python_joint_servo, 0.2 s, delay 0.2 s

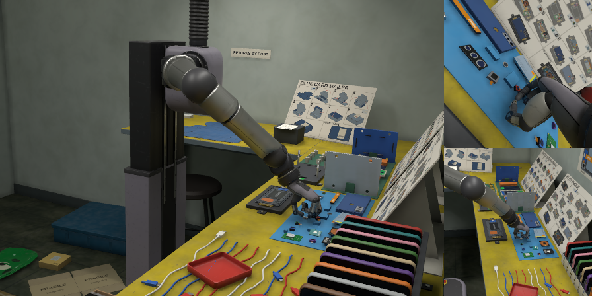R joints 93 53 47 103 30 34 -92, 510 -190 6, 0 0 -100, 100 9 0, 4, tips 15 26 91, 15 48 92, 5 37 57, -8 34 51. Torso joints 809. Base. Camera 831 -1435 515, -42 88 -24, 90 44 4
arm.servo_j([1.628, 0.920, 0.815, 1.798, 0.515, 0.599, -1.612])
arm.gripper.move(0.004)
arm.move_thumb(0.015, 0.026, 0.091)
arm.move_index(0.015, 0.048, 0.092)
arm.move_middle(0.005, 0.037, 0.057)
arm.move_ring(-0.008, 0.034, 0.051)
torso.move(0.809)
base.move(0.000, 0.000, 0.000)

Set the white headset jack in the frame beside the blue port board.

arm.servo_j([1.683, 0.936, 0.800, 1.848, 0.556, 0.628, -1.633])
arm.gripper.move(0.000)
arm.move_thumb(0.015, 0.030, 0.089)
arm.move_index(0.016, 0.044, 0.090)
arm.move_middle(0.005, 0.037, 0.056)
arm.move_ring(-0.008, 0.035, 0.050)
